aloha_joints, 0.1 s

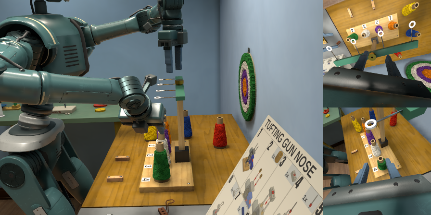R joints 63 82 -79 118 -58 47 -63, 385 -225 193, 15 73 -67, 98 -20 0, 48. L joints 101 9 -82 81 -81 101 -134, 452 -21 334, 0 0 -100, 47 88 0, 50. Torso joints 428. Base. Camera 469 -1127 494, -6 97 -26, 100 5 -5
[1.755, 0.152, -1.433, 1.421, -1.414, 1.764, -2.335, 0.45, 1.103, 1.434, -1.379, 2.052, -1.005, 0.828, -1.107, 0.44, 0.428, 0.000, 0.000, 0.000]

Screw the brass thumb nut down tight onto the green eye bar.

[1.804, 0.309, -1.456, 1.638, -1.332, 1.744, -2.270, 0.45, 1.101, 1.434, -1.380, 2.052, -1.006, 0.826, -1.109, 0.44, 0.429, 0.000, 0.000, 0.000]
